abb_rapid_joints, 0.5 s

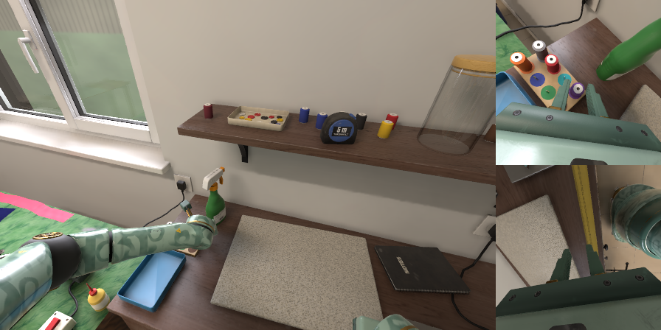R joints -3 -3 -25 131 108 149 47, 316 -120 935, 24 1 -97, -97 -1 -24, 29. L joints 49 40 -76 81 36 -81 -60, 555 350 858, 53 41 -74, 62 -79 0, 31. Torso joints 421. Base. Head 18 34. Camera 124 28 1477, 79 26 -56, 31 -95 0
T_ROB_R: MoveAbsJ [-2.7,-2.7,-25.2,131.3,107.9,149.1,47.2], vmax, fine, tool0;
T_ROB_R: g_MoveTo 29.0;
T_ROB_L: MoveAbsJ [49.2,40.4,-75.9,80.7,36.5,-80.7,-60.0], vmax, fine, tool0;
T_ROB_L: g_MoveTo 31.0;
Set_torso [420.6];
Set_base [0.0,0.0,0.0];
Set_head [18.0,34.1];

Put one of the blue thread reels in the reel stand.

T_ROB_L: MoveAbsJ [49.2,41.6,-75.2,84.4,37.9,-83.9,-58.9], vmax, fine, tool0;
Set_head [18.0,34.2];
